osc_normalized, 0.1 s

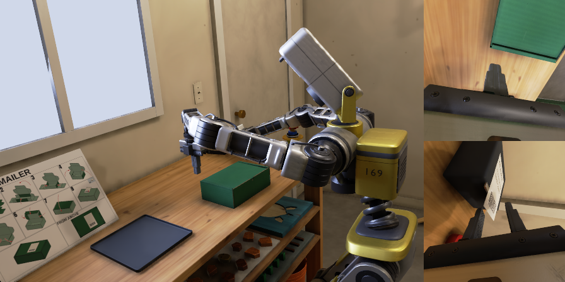R 758 -442 85, 86 -42 -30, 35 7 93, 41. L 549 119 136, 0 0 -100, -100 9 0, 0. Base. Camera -277 1074 622, 59 -76 -29, -80 -59 -10

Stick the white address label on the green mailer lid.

[0.000, 0.000, 0.000, 0.000, 0.000, 0.000, 0.99, 0.000, 0.000, 0.000, 0.000, 0.000, 0.000, 1.00, 0.000, 0.000, 0.000]
